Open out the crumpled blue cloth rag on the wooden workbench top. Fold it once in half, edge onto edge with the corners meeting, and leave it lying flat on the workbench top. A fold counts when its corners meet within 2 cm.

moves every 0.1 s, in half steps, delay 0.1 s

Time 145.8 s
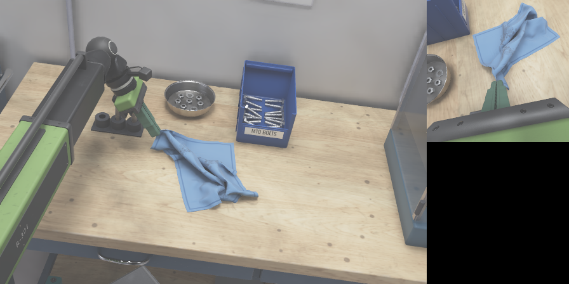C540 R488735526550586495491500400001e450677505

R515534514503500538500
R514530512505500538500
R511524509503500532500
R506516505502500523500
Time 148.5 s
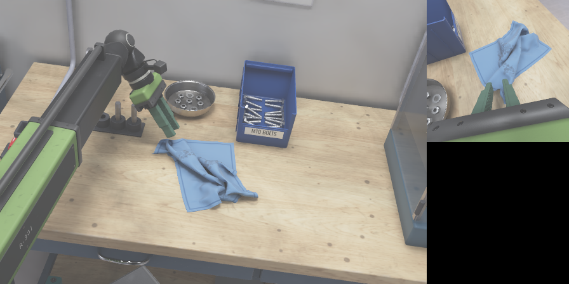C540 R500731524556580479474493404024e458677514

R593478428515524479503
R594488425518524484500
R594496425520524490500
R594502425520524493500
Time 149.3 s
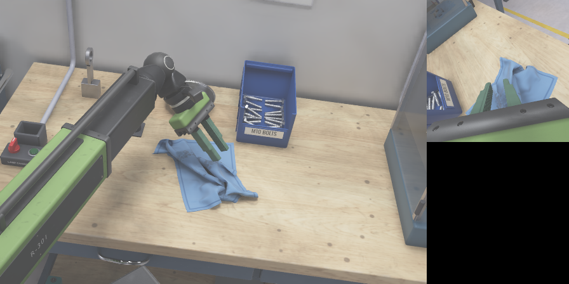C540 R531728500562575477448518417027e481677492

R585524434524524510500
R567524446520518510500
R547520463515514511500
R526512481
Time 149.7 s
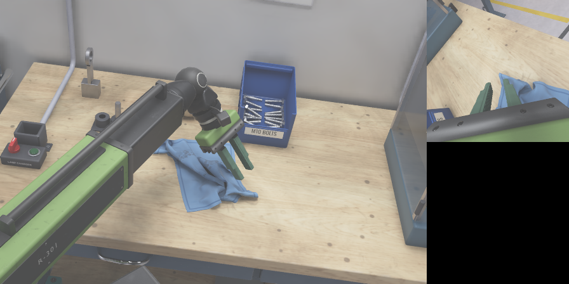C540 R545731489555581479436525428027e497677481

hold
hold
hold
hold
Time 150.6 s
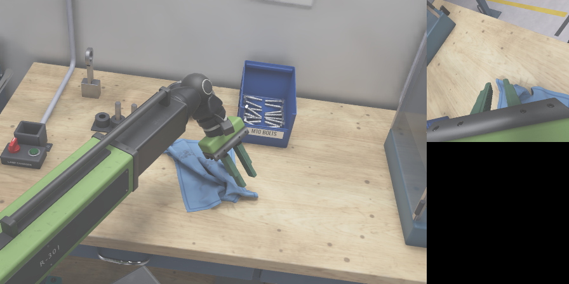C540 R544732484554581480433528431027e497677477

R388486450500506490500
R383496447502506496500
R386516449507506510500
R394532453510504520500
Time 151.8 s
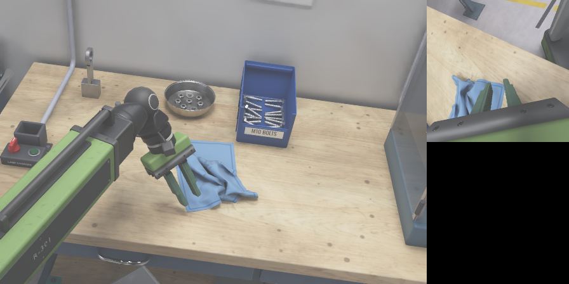C540 R512736470546587483427526437027e471677458

R500506500499496506500
R498514501499486516500
R498524501499478526500
R497528502499472533500
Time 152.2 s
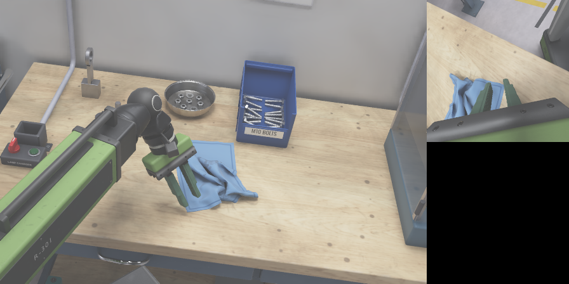C540 R512737470542589484429522433027e473677458

R497528502501472536500
R497528502505472538500
R498524501509476540500
R498520501512480543500
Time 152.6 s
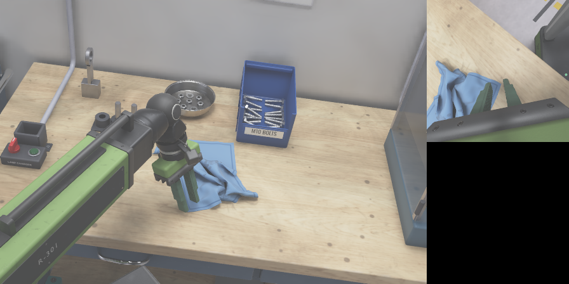C540 R511742470525596491437509423027e481677455

R498514501512484541500
R498508501512490533500
R498502501509496523500
hold
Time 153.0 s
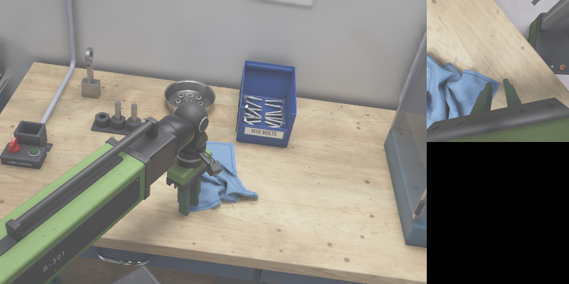C540 R511744470504600499443501418027e494677451

hold
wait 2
R500502500
R500506500
R500510500
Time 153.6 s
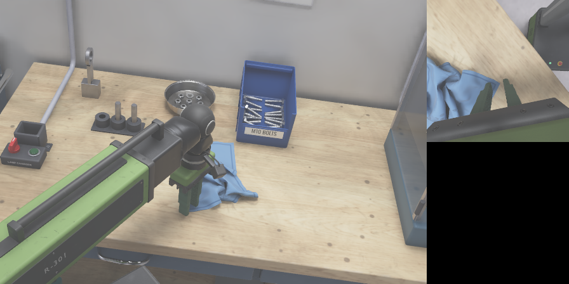C540 R511744471500600500443500418027e497677450

hold
hold
hold
hold
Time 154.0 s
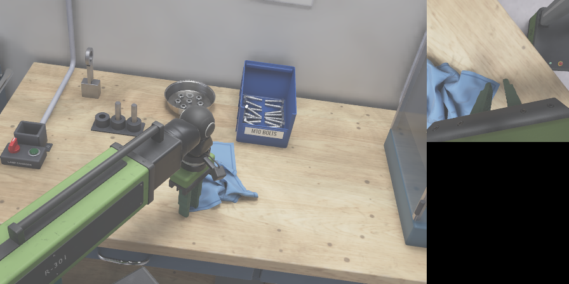C540 R511746471500600500443500418027e497678450

hold
R500502500
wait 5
R500502500
hold
hold
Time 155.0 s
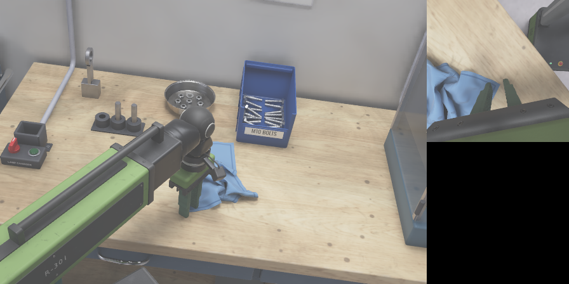C540 R511746470500600500443500418027e497679450

hold
hold
hold
R498502501
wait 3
R500502500498498501490
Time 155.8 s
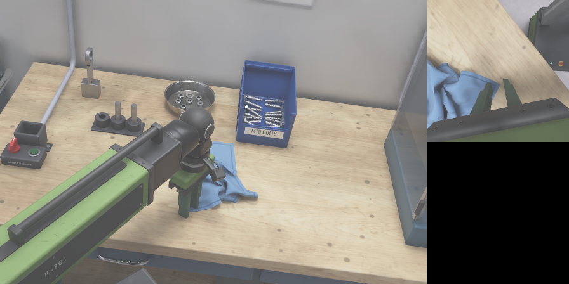C540 R511746470501600500443501418027e496679450

R500502500498498501482
R500502500498496501500
R500502500498496501473
hold
hold
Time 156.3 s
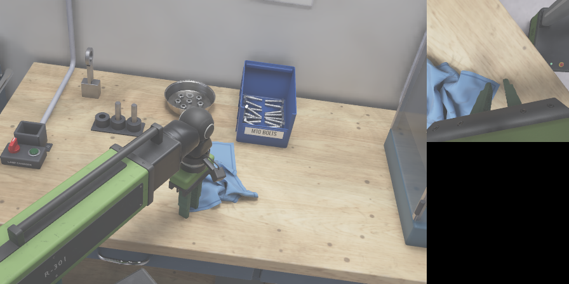C540 R511746470501600501444501417027e496679450

R498502501
hold
hold
hold
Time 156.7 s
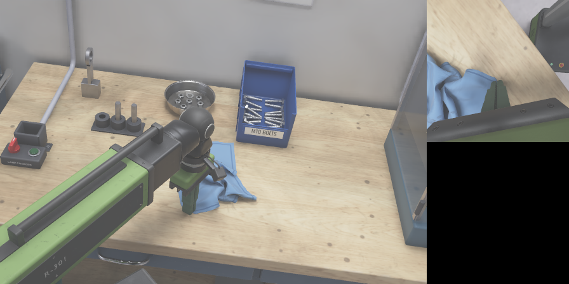C540 R511746471501600501445501417002e496679450

hold
R496502498492500496500
R493500497483500487500
R489496498475502479500
R485490496467502472500
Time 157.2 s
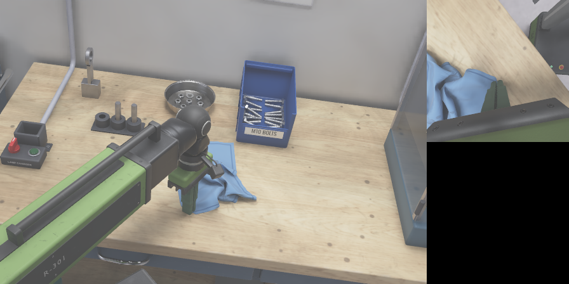C540 R511746471505600497445500417002e495679452

R483482497465502469500
R482472496465502466500
R482462496465502466500
R481456494467504467500
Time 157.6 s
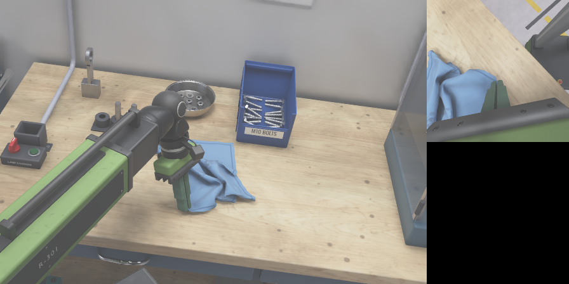C540 R508743470522595478443494418002e484680461

R476450495468504466500
R471444491468504466500
R456442487469504468500
R441446483475506472500
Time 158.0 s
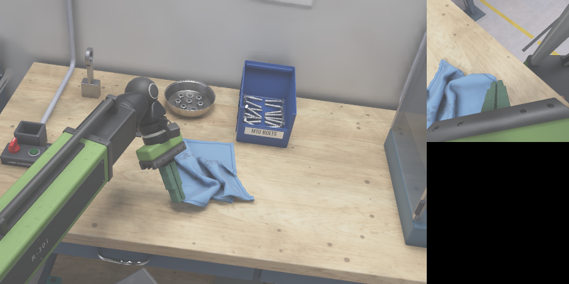C540 R504735469539583461440491421002e471679471

R422474480489506485500
R411504476506506501500
R415534475521506515500
R428550478528506524500
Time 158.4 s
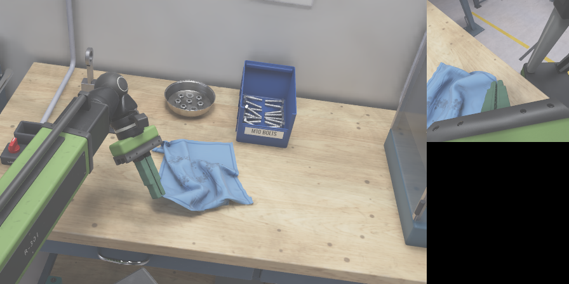C540 R494731466545577455437492423002e457679472

R440556482531508532500
R447552481529508536500
R450542475522508541500
R452530471515508541500
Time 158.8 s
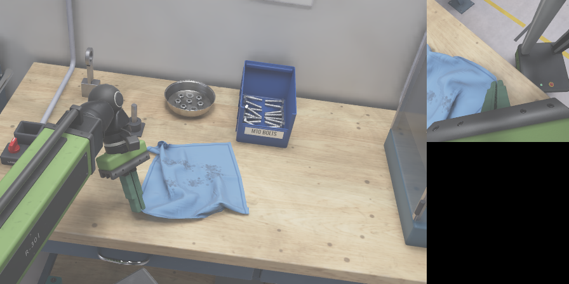C540 R481740462528590468435493424002e455679461

R458520469509506536500
R466512473504506526500
R479506481
R490502490500502507500
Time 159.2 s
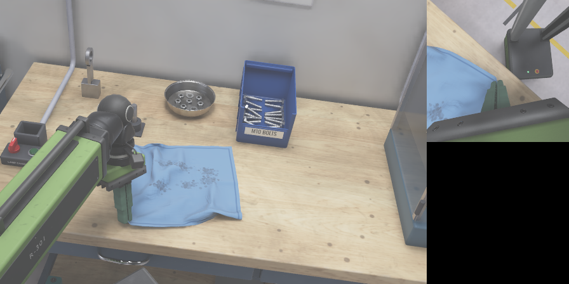C540 R475743457509596472435485426002e460679452

hold
hold
hold
hold
R500500500500500500513
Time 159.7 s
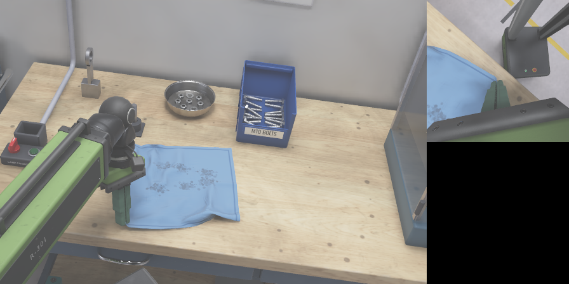C540 R474744456507596472434483426002e461679451

hold
hold
hold
R500496500498500497500
R499492498492500489500
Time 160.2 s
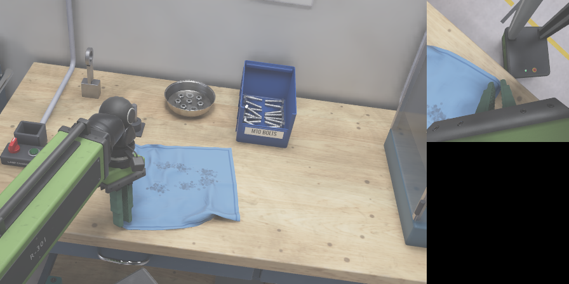C540 R474744456507596472434484426015e461679451

R500484497488502479500
R502478499485502469500
R508472501486502461500
R514468502488504457500
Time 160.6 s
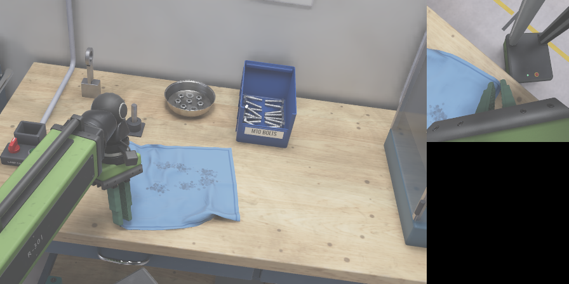C540 R474742455516593467432486428015e456679454

R528462504490508455505
R542456507490512458500
R561454513491518460504
R580458519493522463500
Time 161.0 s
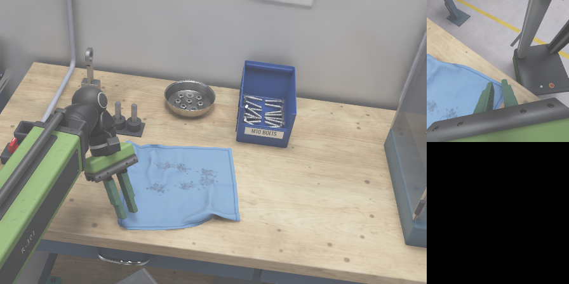C540 R478736456537584460428499431020e448680458

R595464522499526468500
R606474527504526472500
R613484530510528476500
R617494532514526478500
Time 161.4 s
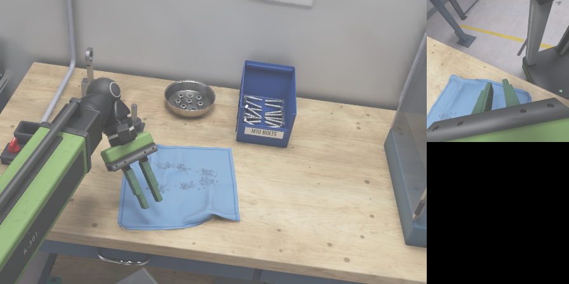C540 R493730460546575453420512442024e456679467

R617500532518526480500
R617506532520526483500
R617510532522526486500
R614516531526526491500
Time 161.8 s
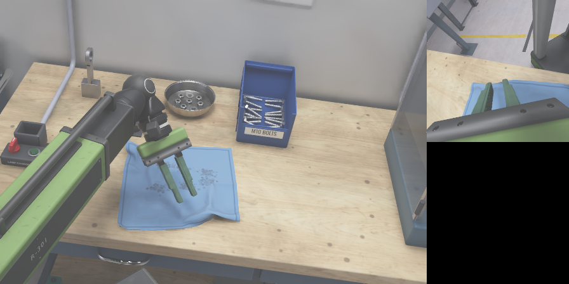C540 R512729465547574452414526457024e472680474

R610522529528526494500
R604530528530526498500
R588532523528524502500
R564528518525518504500
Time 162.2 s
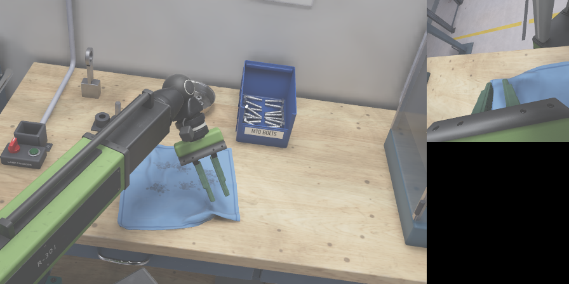C540 R531733470542580456409535476024e491679477

R540518511518510504500
hold
hold
hold
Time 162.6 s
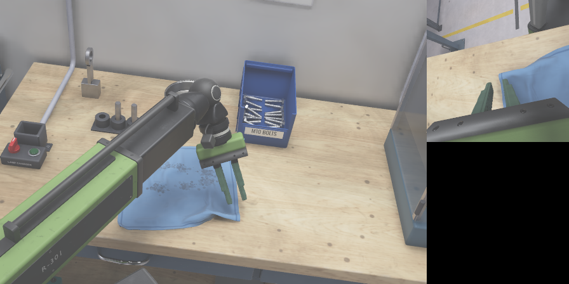C540 R540736472537585463407535488024e502679476

hold
R500514503509500509503
R500528503517500517500
R500538503526500526500
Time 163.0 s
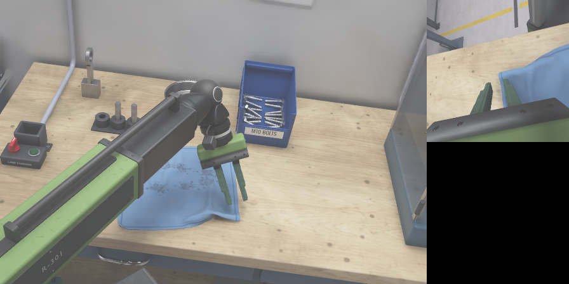C540 R540738473535587465406533488027e502679475

R500538503528500529500
R501534504529500531500
R501528504529500531500
R501522502529500531500
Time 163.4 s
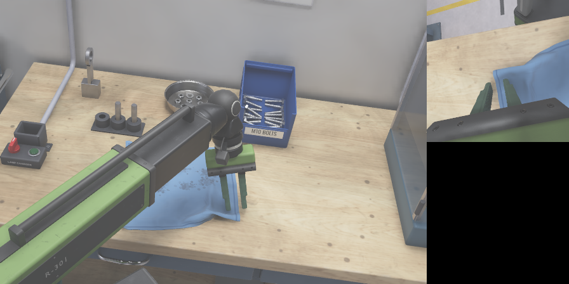C540 R540744473520596480402518493027e511679468

R501516502531500529500
R500510503528500524500
R500508503521500519492
hold
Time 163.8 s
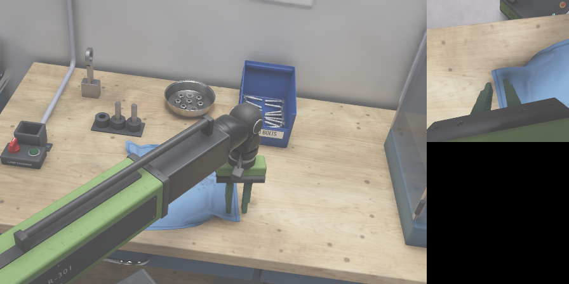C540 R540746473503600496400503495026e521679458

R501502502507498503487
R504502502
R506502501500498497495
R506502501500498497495
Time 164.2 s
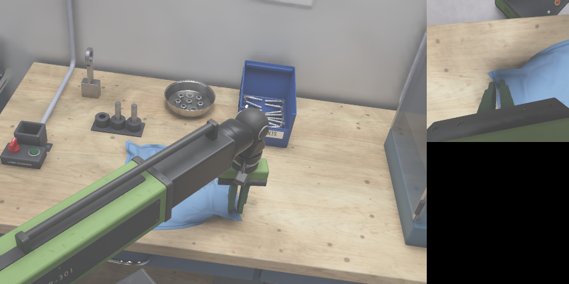C540 R539746473499600500400499494004e523679455

hold
R507502503500498497500
hold
hold
R506502501493500493500
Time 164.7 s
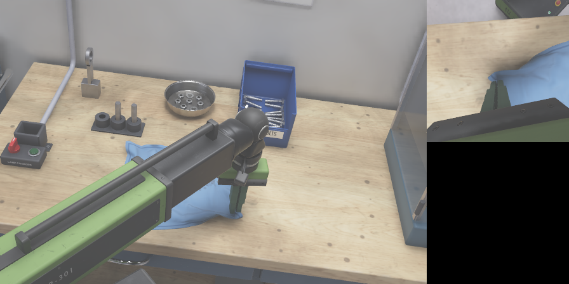C540 R539746473499600500400499493003e523679455

R506500501483500490500
R504496499471498484500
R504490499464498481500
R503482498458500479500
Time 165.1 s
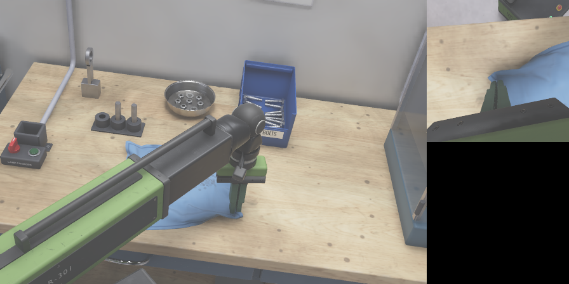C540 R539746473503600492400502493003e521679460

R502472496455500478500
R498462494455500478495
R496456495456500480500
R495450494458500479500
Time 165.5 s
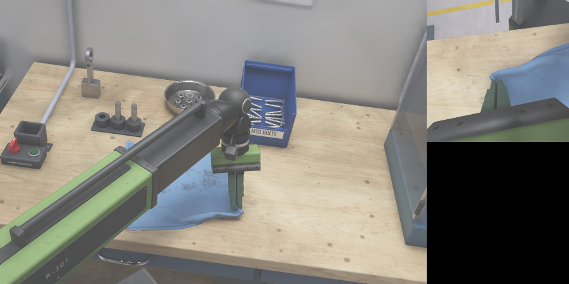C540 R540742472514594469401512490002e516679473

R495446494459500480500
R495452494465500483500
R496462495475500489500
R498476497485500493500
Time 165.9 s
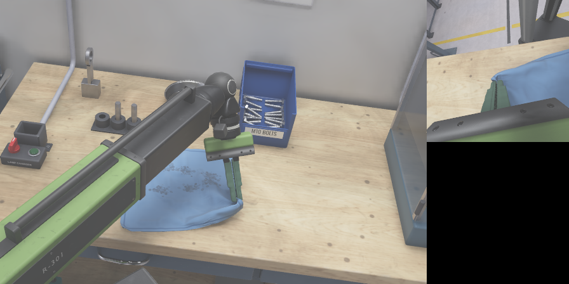C540 R539734471524582448403520487002e510679485

hold
hold
hold
hold
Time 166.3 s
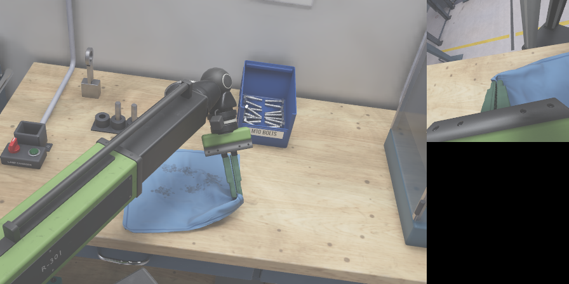C540 R539731471526578443404522485002e508679488

R500498500500500500500
hold
R500504500
R498518501e498518501
R498536501e500536500
R500550500e500548500
R500552500e501554502
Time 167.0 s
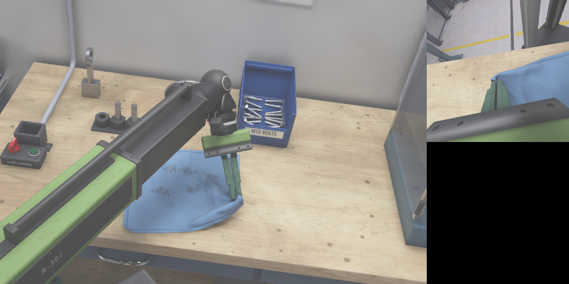C540 R539734471526578443403522485002e508682488

R500542500e501544502
hold
hold
hold
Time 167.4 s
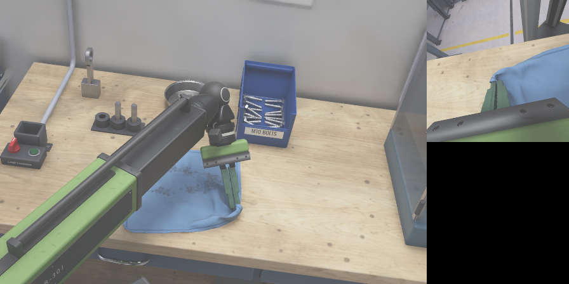C540 R539741471526578443403522485002e508689488

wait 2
R496504508503500500500
R491510519507500503500
R485514531508500504500
R481516536510500503500
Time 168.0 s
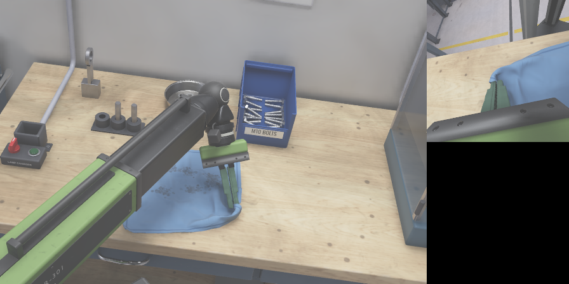C540 R538742473526579444403521486002e508689488

R482514533508500504500
R486510525507500503500
R492504516
hold
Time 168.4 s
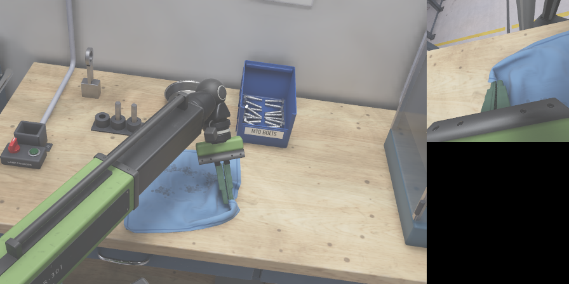C540 R535744478524582447403520487002e507690491

hold
hold
hold
R500500500499500498512
R500498500497500500525
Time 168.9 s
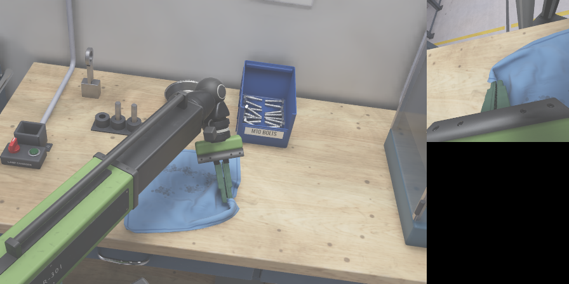C540 R535744478524582448403520487002e506689492

R500496500496500498500
R500498500
hold
hold
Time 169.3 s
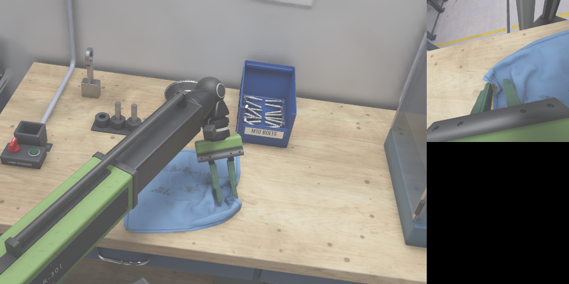C540 R535743478524581446403520487027e506689493

R500498500
R500490500e500490500
R500472500e500474500
R500454500e500456500
R500446500e501448502
